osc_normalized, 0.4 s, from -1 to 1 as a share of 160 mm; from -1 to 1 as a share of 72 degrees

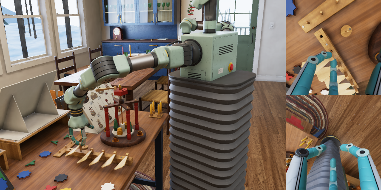R 389 -350 356, 0 0 -100, -90 -43 0, 44, tips 0 -30 146, 26 15 147, -26 15 147. L 396 558 79, 2 -4 -100, 40 -92 4, 80, tips 0 118 121, 11 -6 148, -11 -6 148. Base. Camera -618 1187 672, 65 -70 -30, -74 -67 -3

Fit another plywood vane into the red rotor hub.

[0.000, 0.000, 0.000, 0.000, 0.000, 0.000, 0.38, 0.000, 0.000, 0.000, 0.000, 0.000, 0.000, 0.000, 0.000, 0.000, -0.008, -0.119, 0.467, -0.001, -0.001, 0.017, 0.08, 0.000, 0.000, 0.000, 0.000, 0.000, 0.000, 0.000, 0.000, 0.000, 0.000, 0.000, 0.000]
